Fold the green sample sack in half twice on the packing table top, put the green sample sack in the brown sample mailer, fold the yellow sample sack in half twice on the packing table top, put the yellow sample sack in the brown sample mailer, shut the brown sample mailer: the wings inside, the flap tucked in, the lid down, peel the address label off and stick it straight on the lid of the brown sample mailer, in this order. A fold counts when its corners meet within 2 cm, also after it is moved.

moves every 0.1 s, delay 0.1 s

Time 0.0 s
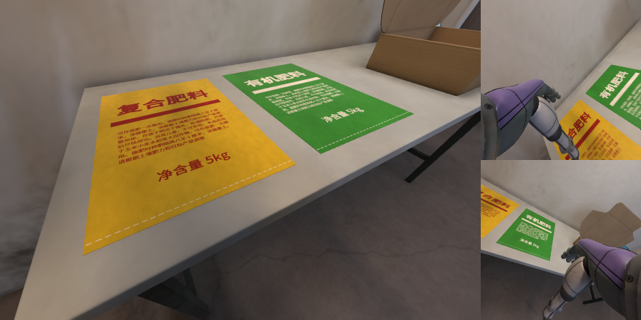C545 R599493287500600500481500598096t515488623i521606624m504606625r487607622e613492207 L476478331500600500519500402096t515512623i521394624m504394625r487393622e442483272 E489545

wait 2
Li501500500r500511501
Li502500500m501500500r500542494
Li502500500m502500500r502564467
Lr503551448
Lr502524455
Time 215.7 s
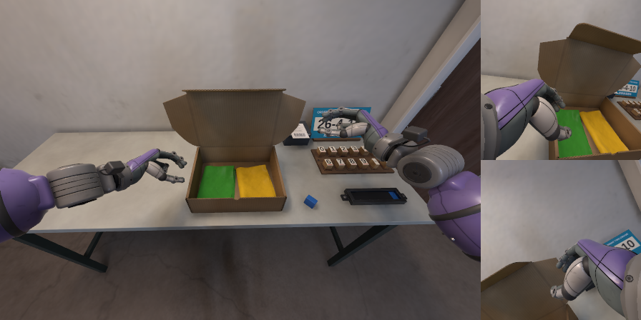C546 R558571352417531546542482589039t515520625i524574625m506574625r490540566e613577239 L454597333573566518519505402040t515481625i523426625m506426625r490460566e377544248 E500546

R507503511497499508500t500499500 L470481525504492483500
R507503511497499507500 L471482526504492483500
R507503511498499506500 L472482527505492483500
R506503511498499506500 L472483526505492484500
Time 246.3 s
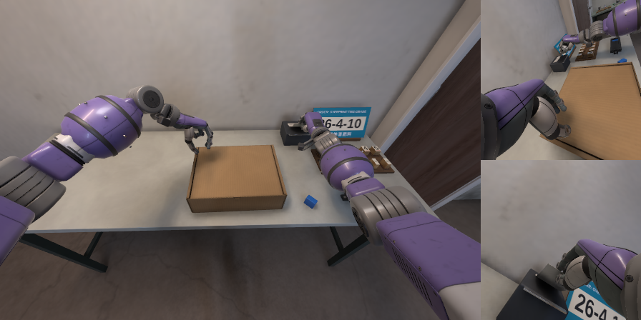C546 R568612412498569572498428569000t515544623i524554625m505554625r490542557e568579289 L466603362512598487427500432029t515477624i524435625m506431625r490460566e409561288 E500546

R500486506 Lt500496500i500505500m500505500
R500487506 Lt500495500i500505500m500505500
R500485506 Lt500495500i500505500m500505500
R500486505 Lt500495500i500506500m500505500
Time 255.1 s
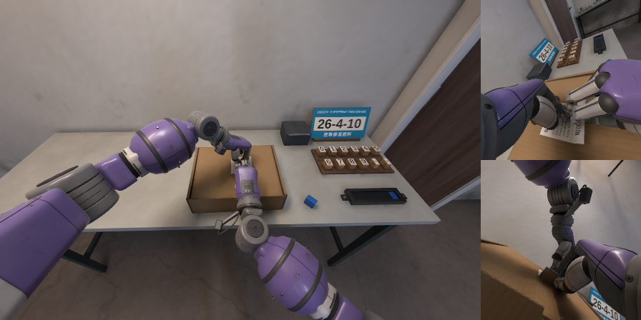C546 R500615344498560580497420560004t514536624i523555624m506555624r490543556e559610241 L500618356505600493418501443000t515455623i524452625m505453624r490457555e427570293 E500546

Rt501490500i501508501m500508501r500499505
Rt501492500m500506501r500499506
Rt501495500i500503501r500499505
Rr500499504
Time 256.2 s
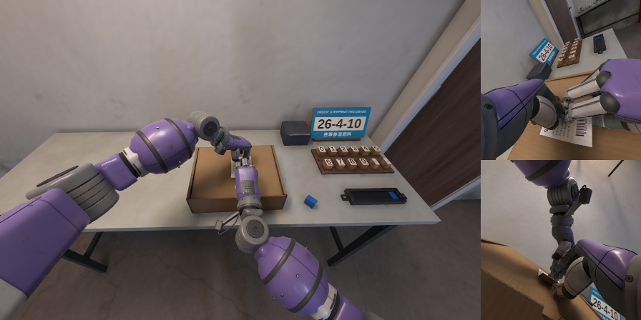C546 R500615344498560580497420560024t515526624i523565625m506565625r490541566e559610241 L500618356505600493418501443000t515455623i524452625m505453623r490457555e427570293 E500546

R500498488t500502500e506500494
R501497486
R503498487 L499504500
R506498488 L499502500
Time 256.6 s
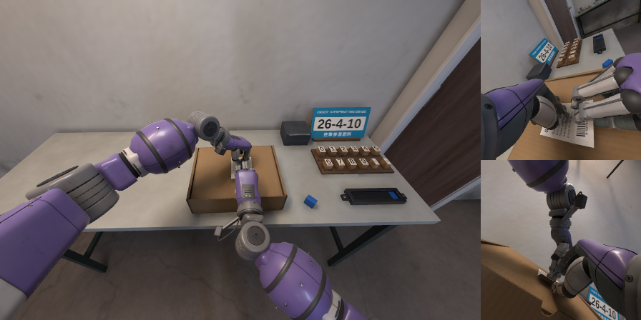C546 R501614340498560580497420560022t515528624i523565625m506565625r490541566e561611239 L500618356505600493418500443000t515455623i524452625m505453623r490457555e427570293 E500546

R515494487 L499498500
R525490487 L499493498
R530488490 L500490491
R531489492 L501492483
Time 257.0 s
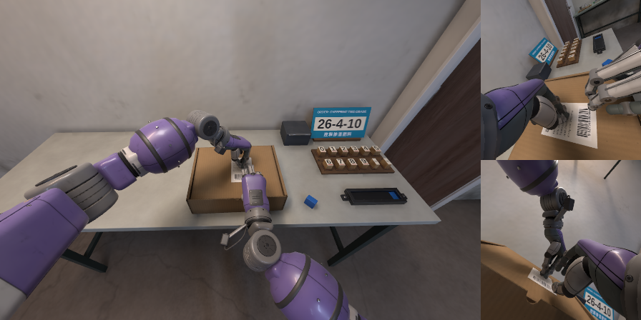C546 R507611334498560580497420560022t516528624i523565625m506565625r490541566e567610233 L500617355505600493418500443000t515455623i524451625m505453624r490457555e426569293 E500546

R528491495 L501498477
R521494497e522491497 L501503477
R513497499e515494500 L501508483t502486494i497507497m501505497r500499499
R506499500e506497500 L501511492t500495498i498502499m501501500r500499498
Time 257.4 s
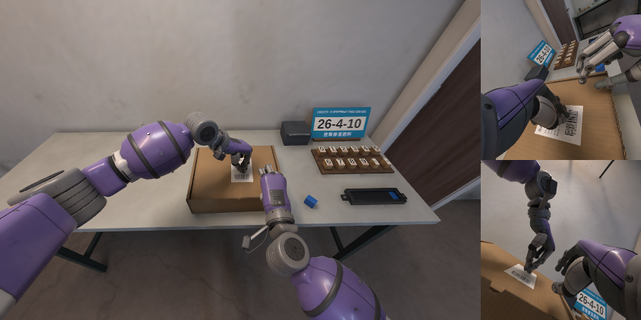C546 R518608332498560580497420560022t515528624i523565625m506565625r490541566e578606230 L500615347505600493418500443000t515455623i524451625m505453624r490457555e421571290 E500546

Re501500499 L500511497t500501500i499500500m500498501r500499500
L499507500r500501502
Li500501499r500502504
Lt500499499r500502504
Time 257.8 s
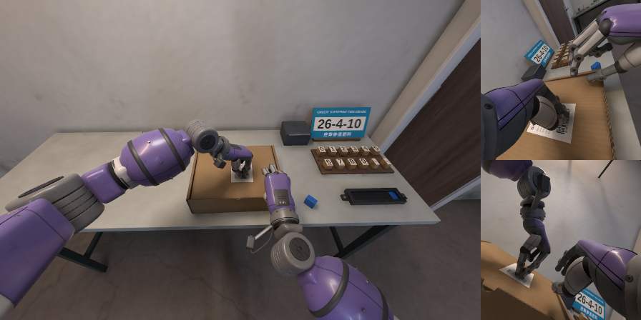C546 R520607332498560580497420560022t515528624i523565625m506565625r490541566e580606230 L501618345505600493418500443000t515457623i524449626m505452624r490456555e421572289 E500546

Lm500498501r500501503
Li500501500r500500502
hold
Lr500500501
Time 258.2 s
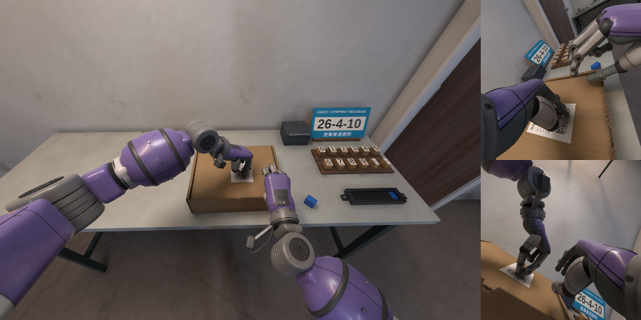C546 R520607332498560580497420560022t515528624i523565625m506565625r490541566e580606230 L501618345505600493418500443000t515458623i524449625m505452623r490458559e421572289 E500546

hold
L499504500
R501500500t500497500i500503500m500503500 L499503500t500499500
R504497500t500491500i500509500m500509500 L499496500t500506501i501495501m500492503r500501502
R508494501 L497487500t500516501i502486501m500483502r500501504
R514491502499500500500 L488477499499498499500t499523501i501480501m500480502r500501505
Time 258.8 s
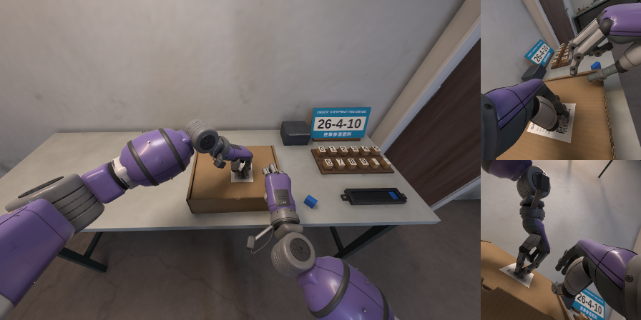C546 R520607331498560580497420560028t515525624i523568625m506569625r490541566e580605230 L501618345505600493418500443000t515458623i525449626m505450624r490459561e420572288 E500546

R519488502498500500500 L476472496498496498500t500519500i499482500m500481500r500501504
R523487502497499500500 L463474493497494497500t500511500i499488499e466485487
R525488503497499500500 L453479491497493497500t500504500i498494499m501494500
R525489503497500500500 L449482491497492497500t500501500
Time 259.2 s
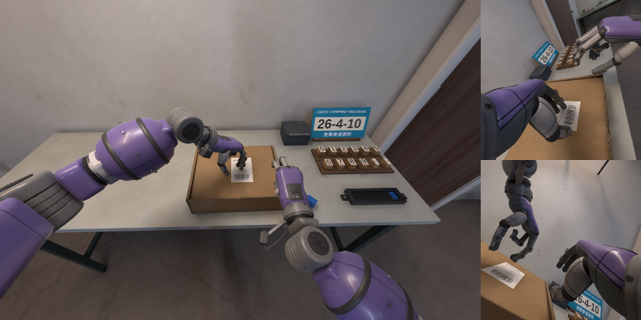C546 R528602332497562578497422562040t515519624i523574625m506574625r490541566e588601230 L491608343508599491421501438038t515481624i525428626m505427626r490460566e411567286 E500546

R526489503497500500500 L446482490496491497500
R525489503497500500500e526479504 L447482490496491497500t500499500m500500499
R525488503497500500500 L448482490496492497500
R526488504497500500500 L447482491496492497500
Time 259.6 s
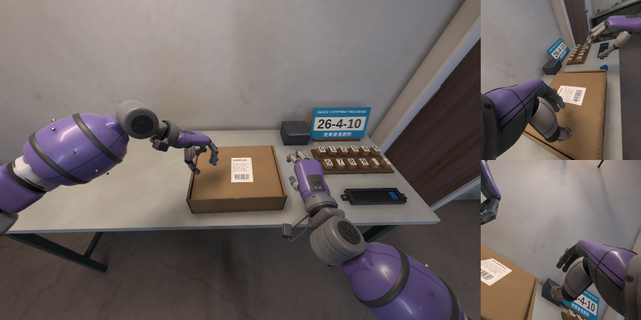C546 R539598333497565576496424565040t515519624i523574625m506574625r490541566e598594232 L470600339514598488430501429041t515482624i524425626m506425626r490460566e395562274 E500546

R523490503496500500500 L451484491496492497500
R519492502497500500500 L461487493497494497500
R513493502 L474491495498496498500
R507497501499500500500 L486496498
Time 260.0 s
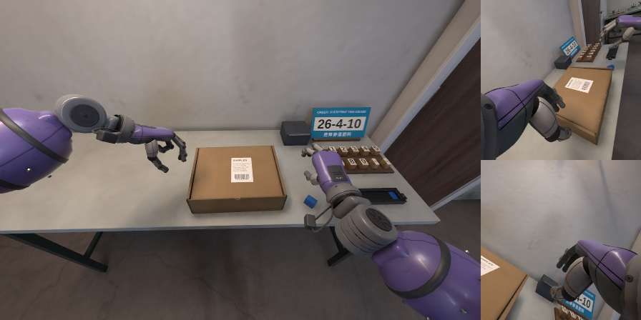C546 R548594335496569572496428569040t515519624i523574625m506574625r490541566e608585233 L450593335520597485438501422041t515481624i524425626m506425625r490460566e385555262 E500546

L495499499499499500500
hold
hold
hold
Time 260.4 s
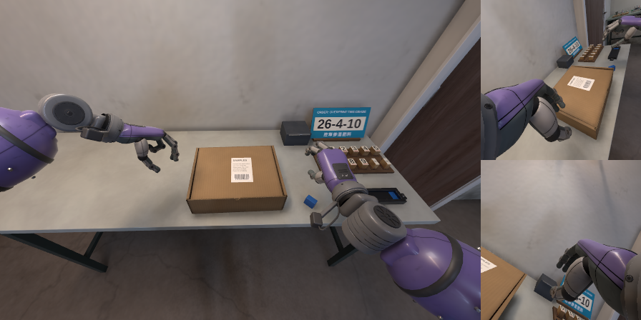C546 R550593335496570572496428569040t515519624i523574625m506574625r490541566e609583232 L446592334521597485440500420041t515481624i524425626m506425625r490460566e383554260 E500546

hold
hold
hold
hold
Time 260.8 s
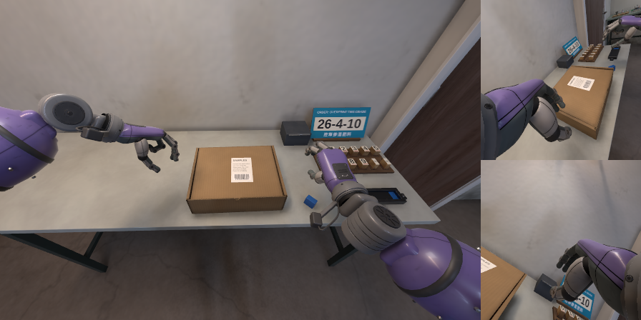C546 R550593335496570572496428569040t515519624i523574625m506574625r490541566e609583233 L446592334521597484440500420041t515481624i524425626m506425625r490460566e383554260 E500546

hold
hold
hold
hold
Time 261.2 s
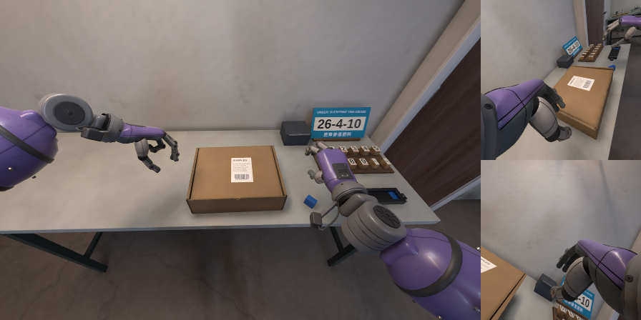C546 R550593335496570572496428569040t515519624i523574625m506574625r490541566e609583233 L446592334521597484440500420041t515481624i524425626m506425625r490460566e383554260 E500546

done
